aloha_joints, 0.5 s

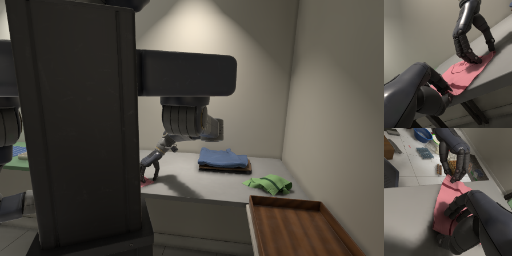R joints 36 71 -96 50 121 -74 -98, 531 -177 795, -1 5 -100, -20 98 5, 38, tips 15 20 124, 20 73 125, 5 74 126, -13 74 122, -28 76 110. L joints 33 31 -112 92 -48 -62 93, 469 -45 790, 58 -14 -80, -78 19 -60, 0, tips 13 -47 121, 16 -58 125, 4 -58 125, -13 -53 121, -28 -54 109. Torso joints 554. Base. Camera -450 -37 1259, 92 -34 -21, -34 -94 2
[0.582, 0.543, -1.963, 1.602, -0.842, -1.077, 1.622, 0.00, 0.013, -0.047, 0.121, 0.016, -0.058, 0.125, 0.004, -0.058, 0.125, -0.013, -0.053, 0.121, -0.028, -0.054, 0.109, 0.634, 1.241, -1.677, 0.870, 2.106, -1.298, -1.707, 0.40, 0.015, 0.020, 0.124, 0.020, 0.073, 0.125, 0.005, 0.074, 0.126, -0.013, 0.074, 0.122, -0.028, 0.076, 0.110, 0.554, 0.000, 0.000, 0.000]

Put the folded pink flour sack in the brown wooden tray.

[0.582, 0.543, -1.962, 1.601, -0.841, -1.076, 1.622, 0.00, 0.019, -0.072, 0.106, 0.020, -0.038, 0.116, 0.005, -0.048, 0.121, -0.013, -0.053, 0.121, -0.027, -0.055, 0.109, 0.630, 1.230, -1.672, 0.863, 2.109, -1.301, -1.712, 0.05, 0.017, 0.046, 0.117, 0.020, 0.058, 0.122, 0.004, 0.064, 0.124, -0.013, 0.066, 0.122, -0.028, 0.069, 0.110, 0.554, 0.000, 0.000, 0.000]
